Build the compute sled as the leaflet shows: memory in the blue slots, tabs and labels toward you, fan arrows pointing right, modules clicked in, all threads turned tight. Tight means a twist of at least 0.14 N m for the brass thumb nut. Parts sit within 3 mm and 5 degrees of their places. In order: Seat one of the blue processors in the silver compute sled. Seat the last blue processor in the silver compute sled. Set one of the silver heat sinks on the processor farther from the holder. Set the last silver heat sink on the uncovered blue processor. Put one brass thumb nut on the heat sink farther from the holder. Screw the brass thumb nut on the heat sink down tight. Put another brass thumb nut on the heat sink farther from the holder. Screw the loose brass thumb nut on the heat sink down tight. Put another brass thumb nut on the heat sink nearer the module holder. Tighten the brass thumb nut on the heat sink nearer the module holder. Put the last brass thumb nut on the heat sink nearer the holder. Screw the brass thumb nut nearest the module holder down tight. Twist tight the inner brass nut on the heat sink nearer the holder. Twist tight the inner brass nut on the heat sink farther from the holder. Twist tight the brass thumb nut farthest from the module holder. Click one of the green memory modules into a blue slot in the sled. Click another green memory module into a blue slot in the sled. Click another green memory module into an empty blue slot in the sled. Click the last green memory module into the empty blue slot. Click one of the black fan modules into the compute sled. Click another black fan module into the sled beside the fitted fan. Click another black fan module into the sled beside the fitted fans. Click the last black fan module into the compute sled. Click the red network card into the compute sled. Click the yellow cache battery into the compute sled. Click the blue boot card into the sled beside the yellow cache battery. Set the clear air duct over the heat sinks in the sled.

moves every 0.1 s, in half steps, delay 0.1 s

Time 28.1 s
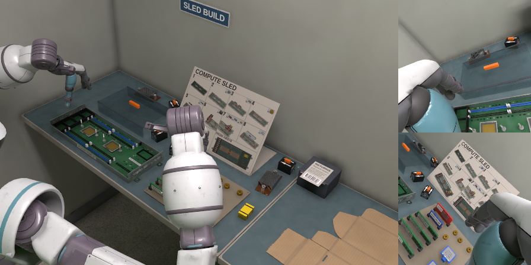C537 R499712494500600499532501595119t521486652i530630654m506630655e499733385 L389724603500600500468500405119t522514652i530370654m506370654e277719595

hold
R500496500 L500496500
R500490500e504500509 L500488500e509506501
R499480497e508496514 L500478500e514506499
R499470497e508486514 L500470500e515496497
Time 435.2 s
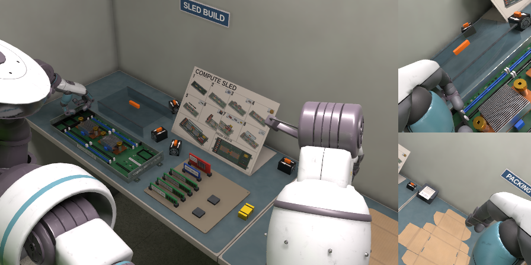C537 R565651402500600499567501574119t521486652i530630654m506630655e527677306 L378765632501600499418500442016t524467633i525416635m509445593e280668546

hold
hold
hold
L501504494502484501500
L504508489502468501500
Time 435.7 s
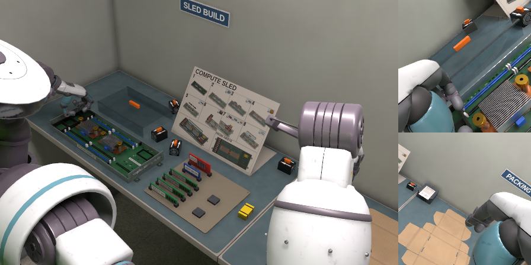C537 R565651402500600499567501574119t521486652i530630654m506630655e527677306 L378766632500600500419500441016t524467633i525416635m509445593e280668547

L507510483502464501500
L509512484500464500500
L508514486501464498500
L505516491501464498500
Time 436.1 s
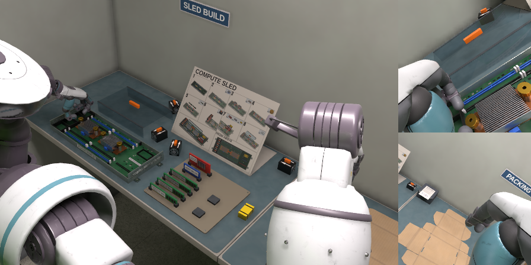C537 R565651402500600499567501574119t521486652i530630654m506630655e527677306 L379769629500600500436500423016t524467633i525416635m509445593e279668546

L503514495500462500500
L501514498500462500500e514494515
L501510498500464500500
L500506500502466501500
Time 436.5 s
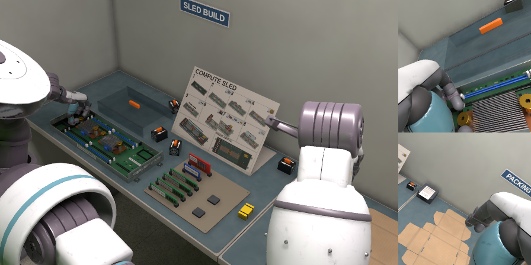C537 R565651402500600499567501574119t521486652i530630654m506630655e527677306 L380772628500600500460500408016t524467633i525416635m509445593e281668547

L499508497501478503500
L500502500500492500500
hold
hold
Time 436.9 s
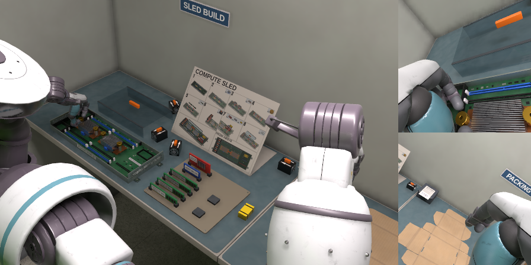C537 R565651402500600499567501574119t521486652i530630654m506630655e527677306 L380773628500600501476501403016t524467633i525416635m509445593e283668549

hold
Lt500499500i500502500
L502500501499500502500t500496500i501505500
Li501505500
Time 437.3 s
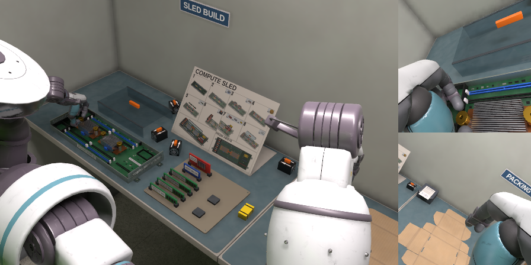C537 R565651402500600499567501574119t521486652i530630654m506630655e527677306 L380773628500600501476501403015t524467633i526417635m509445593e283668549

Lt500496500i501505500
Li501505500
L500500500500504500500i500505500
L500500500500516500500t500503500i500502500
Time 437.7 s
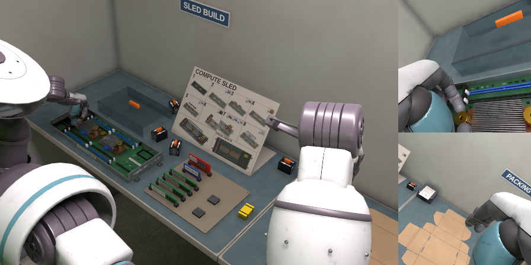C537 R565651402500600499567501574119t521486652i530630654m506630655e527677306 L380773628500600500475500403008t524463634i527423636m509445593e283668550

L500500500500528500500t500497497i500505497m500500499
L500500500500534500500t501490495i502511494m500501496
L499500502498536499500t501484493i503515491
L500500500498536499500t501487495m500500496
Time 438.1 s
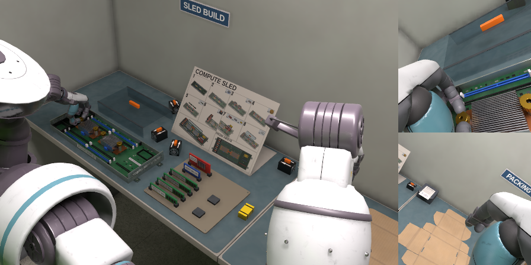C537 R565651402500600499567501574119t521486652i530630654m506630655e527677306 L380773628499600500456500410005t525461632i527425635m509446590e282668548

L502498501500536500500t500485494i503517492m500500496
L502500501500536500500m500500496
L502500501500536500500m500500496
L502500501500536500500m500500496
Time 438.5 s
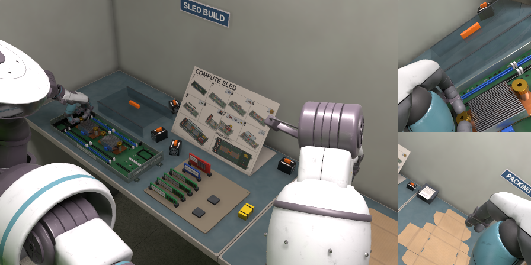C537 R565651402500600499567501574119t521486652i530630654m506630655e527677306 L380773629499600500433499425004t526461632i527426636m509446585e281668547

L502502501498536499500
L500502500498536499500m500500496
L500502500500536500500
L502502501500536500500
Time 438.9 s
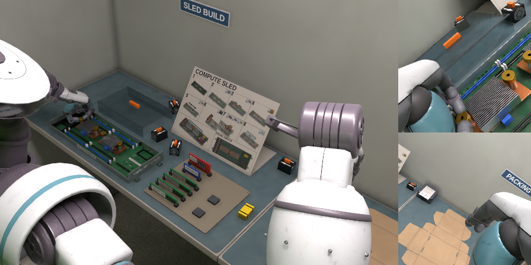C537 R565651402500600499567501574119t521486652i530630654m506630655e527677306 L380773629499600500416499445004t527461632i527426636m509446581e282668548

L502502501500538500500m500498499
L502502501500538500500
L503502499500536500500
L501502498500522500500
